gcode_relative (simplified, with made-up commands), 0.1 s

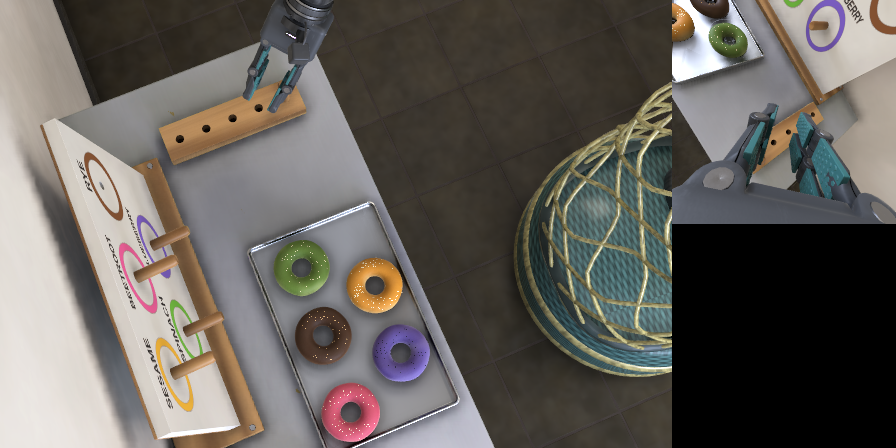R 767 -301 162, 51 29 -81, 71 -67 21, 28. Camera 843 234 1428, -8 -24 -97, -95 32 0

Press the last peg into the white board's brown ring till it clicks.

G91 G1 X-3.5 Y-5.7 Z-5.7 A2.1 B2.0 C-2.5 S27.7
